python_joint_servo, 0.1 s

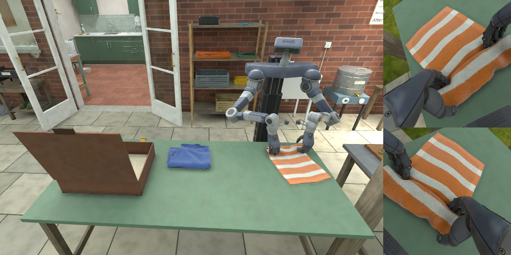R joints 39 56 -78 93 56 -88 37, 447 -107 837, -47 4 -88, 86 23 -45, 67, tips 15 9 125, 21 91 125, 4 91 124, -13 85 121, -28 87 109. L joints 37 48 -75 100 46 -95 55, 422 81 836, -46 -17 -87, -89 0 46, 59, tips 15 -11 124, 21 -83 125, 4 -89 124, -12 -83 122, -28 -85 109. Torso joints 549. Base. Camera 1671 -611 1744, -85 -5 -52, -5 100 -2
right.servo_j([0.682, 0.975, -1.363, 1.624, 0.985, -1.544, 0.638])
right.gripper.move(0.067)
right.move_thumb(0.015, 0.009, 0.125)
right.move_index(0.021, 0.091, 0.125)
right.move_middle(0.004, 0.091, 0.124)
right.move_ring(-0.013, 0.085, 0.121)
right.move_little(-0.028, 0.087, 0.109)
left.servo_j([0.644, 0.837, -1.308, 1.740, 0.805, -1.664, 0.957])
left.gripper.move(0.059)
left.move_thumb(0.015, -0.011, 0.124)
left.move_index(0.021, -0.083, 0.125)
left.move_middle(0.004, -0.089, 0.124)
left.move_ring(-0.012, -0.083, 0.122)
left.move_little(-0.028, -0.085, 0.109)
torso.move(0.549)
base.move(0.000, 0.000, 0.000)

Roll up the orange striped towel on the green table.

right.servo_j([0.771, 0.934, -1.433, 1.734, 0.887, -1.465, 0.662])
right.gripper.move(0.075)
right.move_thumb(0.015, 0.006, 0.125)
right.move_index(0.021, 0.093, 0.125)
right.move_middle(0.004, 0.097, 0.125)
right.move_ring(-0.013, 0.087, 0.121)
right.move_little(-0.027, 0.087, 0.110)
left.servo_j([0.705, 0.795, -1.388, 1.835, 0.679, -1.618, 0.978])
left.gripper.move(0.067)
left.move_thumb(0.015, -0.008, 0.124)
left.move_index(0.021, -0.087, 0.125)
left.move_middle(0.004, -0.093, 0.125)
left.move_ring(-0.012, -0.086, 0.122)
left.move_little(-0.028, -0.088, 0.109)
